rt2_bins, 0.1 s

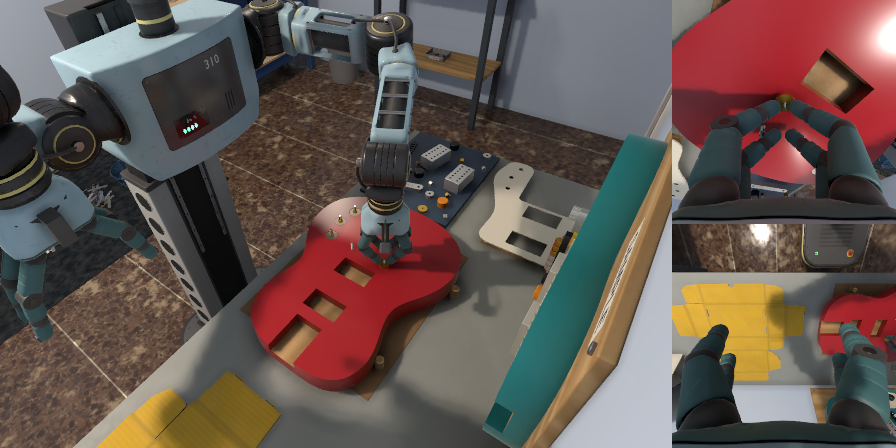R 355 -361 321, 0 0 -100, 0 100 0, 112, tips 19 -66 131, 19 66 131, -19 66 131, -19 -66 131. L 489 47 65, -5 7 -100, -85 -53 0, 8, tips 19 13 130, 19 -11 130, -19 -10 130, -19 9 131. Base. Camera 777 -415 684, -47 53 -71, 80 60 -7

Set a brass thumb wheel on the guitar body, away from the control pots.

0 128 128 128 128 128 128 0 128 128 128 128 128 128 128 128 128 128 128 128 127 127 128 128 128 152 219 128 128 128 128 128 128 128 128 128 128 128 128 128 128 128
